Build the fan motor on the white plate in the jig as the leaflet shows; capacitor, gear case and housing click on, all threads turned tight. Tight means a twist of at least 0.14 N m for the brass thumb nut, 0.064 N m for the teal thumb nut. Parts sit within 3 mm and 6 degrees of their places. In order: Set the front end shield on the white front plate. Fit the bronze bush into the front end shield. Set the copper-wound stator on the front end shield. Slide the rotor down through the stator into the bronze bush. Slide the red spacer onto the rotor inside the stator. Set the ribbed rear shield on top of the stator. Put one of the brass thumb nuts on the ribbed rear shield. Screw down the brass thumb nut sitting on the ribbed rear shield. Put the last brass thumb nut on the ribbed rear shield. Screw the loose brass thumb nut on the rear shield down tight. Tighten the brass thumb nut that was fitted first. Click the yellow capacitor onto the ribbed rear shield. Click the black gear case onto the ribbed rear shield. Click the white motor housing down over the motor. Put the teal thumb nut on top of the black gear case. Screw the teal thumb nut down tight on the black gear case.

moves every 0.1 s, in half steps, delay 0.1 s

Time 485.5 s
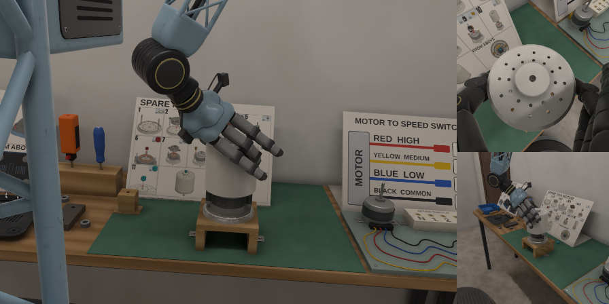C519 R511572460552569550571499429113t500429676i530607671m500565677r470602674e523419423

R500510500
R499510498
R499510498e508514501
R500512500
R500512500
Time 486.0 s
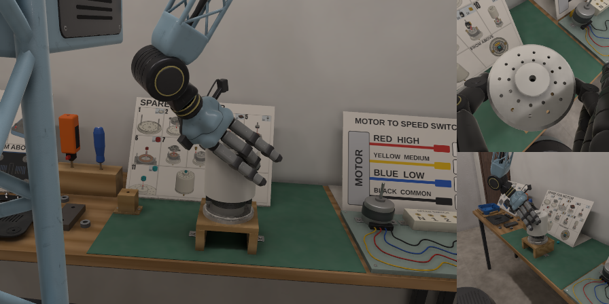C519 R511575460552569550571499429113t500429676i530607671m500565677r470602674e524422424

R500512500
R500510500
R500510500
R499510498
R497510500
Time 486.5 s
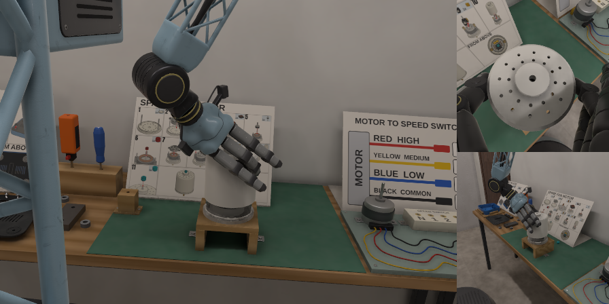C519 R511578460552569550571499429113t500429676i530607671m500565677r470602674e524425425

R499512498
R500512500
R500512500e507512500
R500514500
R502520499
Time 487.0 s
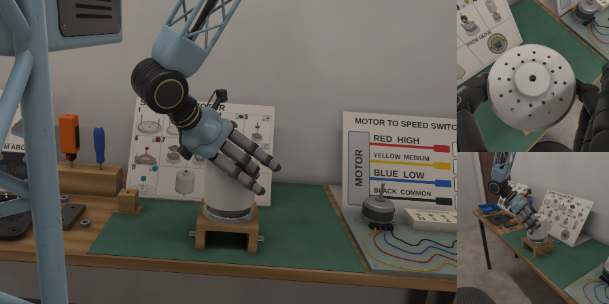C519 R510580460552569551571499429113t500429676i530607671m500565677r470602674e525428426

R500524500
R500528500
R501500502500500500500
R501500502498500501500
hold
